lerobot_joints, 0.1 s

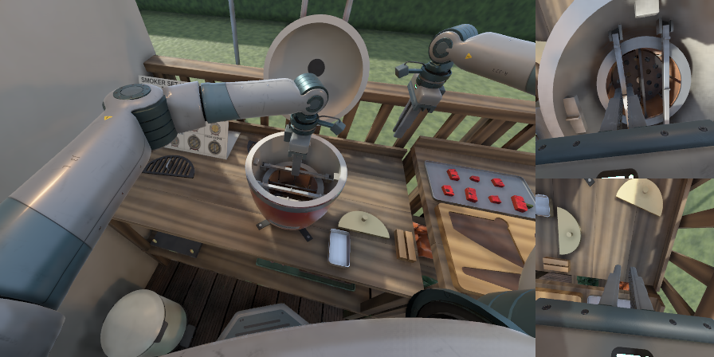R joints 96 66 -98 87 -88 87 -45, 606 -531 257, 0 0 -100, 91 -41 0, 17. L joints 85 -6 -92 80 85 -88 -27, 548 -175 198, 0 1 -100, -91 41 0, 10. Torso joints 720. Base. Head -9 52. Camera 130 -16 718, 60 -10 -79, -16 -99 0
{"right_j1.pos": 96.2, "right_j2.pos": 65.9, "right_j3.pos": -98.4, "right_j4.pos": 87.1, "right_j5.pos": -87.7, "right_j6.pos": 87.1, "right_j7.pos": -45.0, "right_grip.pos": 13, "left_j1.pos": 84.9, "left_j2.pos": -6.3, "left_j3.pos": -92.1, "left_j4.pos": 80.1, "left_j5.pos": 84.8, "left_j6.pos": -87.8, "left_j7.pos": -27.3, "left_grip.pos": 7, "t1.pos": 720.1, "forward.pos": 0.0, "left.pos": 0.0, "turn_left.pos": 0.0, "pan.pos": -9.4, "tilt.pos": 51.9}

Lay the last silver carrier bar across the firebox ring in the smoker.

{"right_j1.pos": 95.7, "right_j2.pos": 66.1, "right_j3.pos": -98.4, "right_j4.pos": 87.8, "right_j5.pos": -87.8, "right_j6.pos": 86.2, "right_j7.pos": -44.5, "right_grip.pos": 13, "left_j1.pos": 84.9, "left_j2.pos": -6.3, "left_j3.pos": -92.1, "left_j4.pos": 80.1, "left_j5.pos": 84.9, "left_j6.pos": -87.8, "left_j7.pos": -27.3, "left_grip.pos": 0, "t1.pos": 720.1, "forward.pos": 0.0, "left.pos": -0.1, "turn_left.pos": 0.0, "pan.pos": -9.3, "tilt.pos": 51.9}
